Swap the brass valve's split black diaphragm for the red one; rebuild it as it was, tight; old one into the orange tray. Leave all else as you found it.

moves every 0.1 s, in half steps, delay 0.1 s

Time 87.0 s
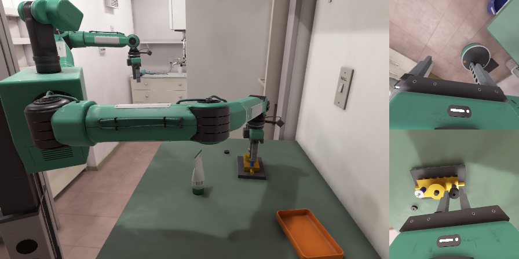C521 R558617470500600500506500400024e508550392 L414560609500600500538500408110e322503591

R496498496498394502500
R496498496498394502500
R496498496498394502500e501500512
R496498496498392502500
R499498494498392500500
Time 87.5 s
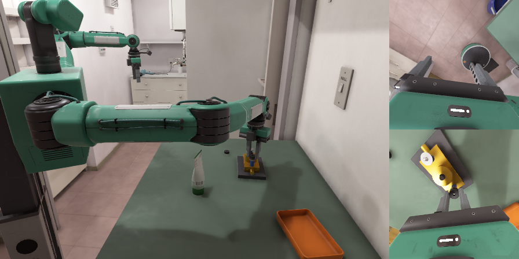C521 R558617470500600500588500452024e508550392 L414560609500600500538500408110e321504591

R499498494498394500500
R499498494498394500500
R499498494498394500500
R499498494498394500500
R499498494498394500500
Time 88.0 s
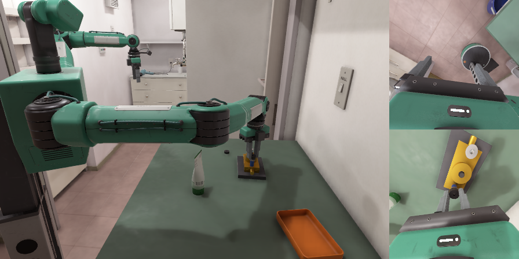C521 R558617470500600500587500549024e508551392 L414560609500600500538500408110e322504591

R501498494498394500500
R500498496498394500500e499498510
R500498496500394500500
R500498496500392500500
R500498496498392500500
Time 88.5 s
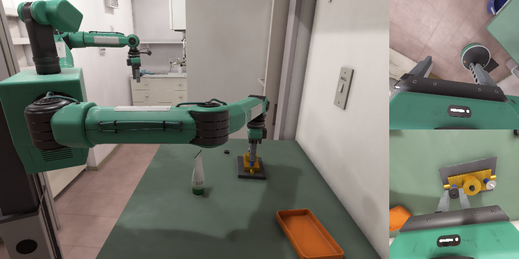C521 R558616470500600500495500600024e508552391 L414560609500600500538500408110e322504591

R500498496500394500500
R500498496500400500500
R500498496498434500500
R500498496500468500510
R500498498500488500507
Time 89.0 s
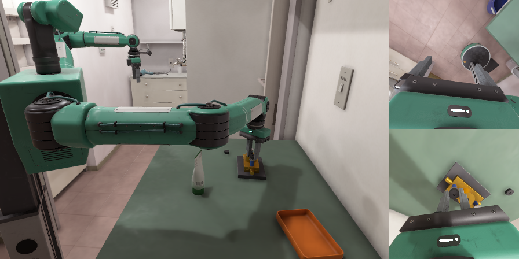C521 R558616470500600501430499572032e508553391 L414560609500600500538500408110e322504591

hold
hold
R498498496500508500500
R498498496500546500500
R498498496500586498500e499492506
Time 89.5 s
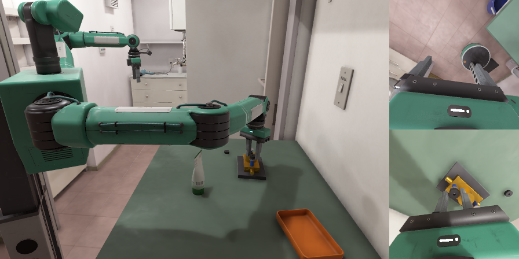C521 R558616470500600500434500575031e508553392 L414560609500600500538500408110e322504591

R498500498500602498500
R498498498500606500500
R498498498500606500500
R498498498500606498500
R498498496500606498500
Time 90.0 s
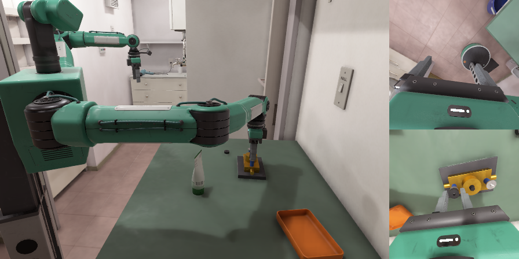C521 R558616470500600500524500597031e508551392 L414560609500600500538500408110e322503591

R498498496502606498500
R498498496502606500500
R498498496500606500500
R498498498500606498500e501492510
R498498498500606498500
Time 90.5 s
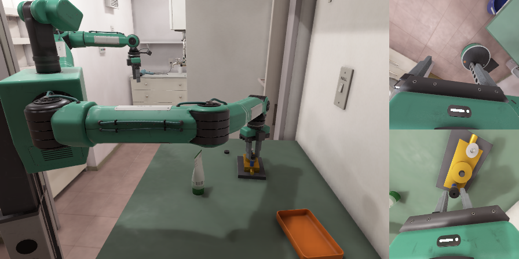C521 R558617470500600499595500531031e508552392 L414560609500600500538500408110e322503591

R498498498500606500500
R498498496502606500500
R498498496500606498500
R498498496500606498500
R498498498500606498500
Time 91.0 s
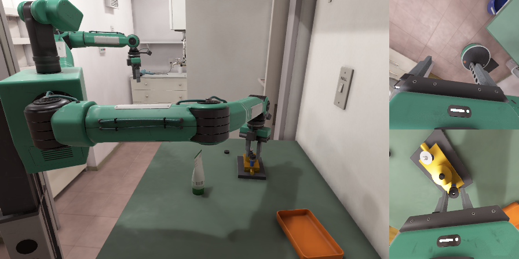C521 R558616470500600500571500429031e508550392 L414560609500600500538500408110e322503591

R498498498500608500500
R498498498500606500500
R498500496500604498500e501494508
R498500496500606498500
R498498498502606498500
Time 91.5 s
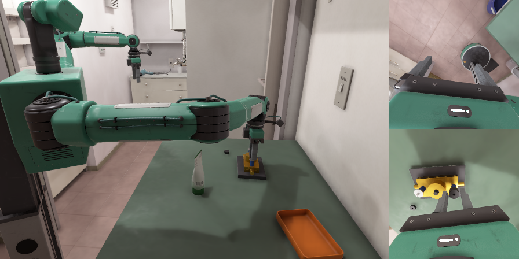C521 R558617470500600499488499401031e508549392 L414560609500600500538500408110e322504591

R498496498502606500500
R498498496500598500500
R498498498500562500500
R498498498500522500500
hold
